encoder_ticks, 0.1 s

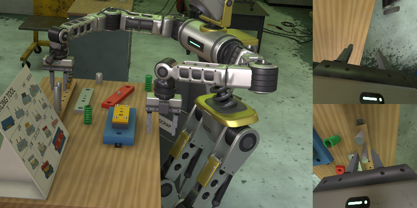R joints 94 29 -99 61 -84 86 -33, 574 -218 124, 0 0 -100, 90 -43 0, 36. L joints 112 66 -112 118 -84 84 -66, 380 280 142, 0 0 -100, -90 44 0, 68. Torso joints 380. Base. Camera 1075 1547 833, -43 -82 -38, -90 44 7
3120,2383,925,2747,1097,3027,1675,36,3319,2803,772,3395,1097,3004,1298,68,380,0,0,2048

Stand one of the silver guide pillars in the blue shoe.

3118,2383,925,2746,1097,3026,1675,10,3319,2803,772,3395,1097,3004,1298,68,380,0,0,2048
